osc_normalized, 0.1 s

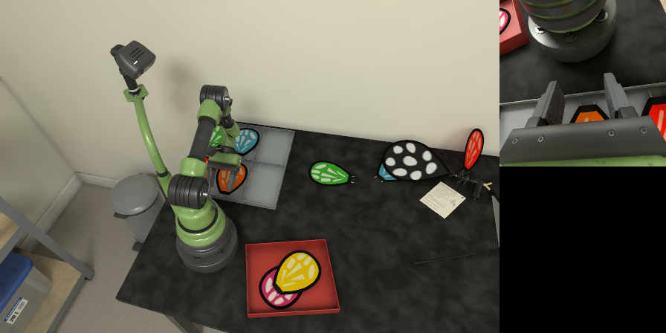R 114 131 67, -59 -59 -56, -71 71 0, 56. Camera -48 -457 868, 27 58 -77, 87 -50 -7

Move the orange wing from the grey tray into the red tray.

[0.001, 0.000, -0.053, -0.004, 0.001, -0.008, 0.24]
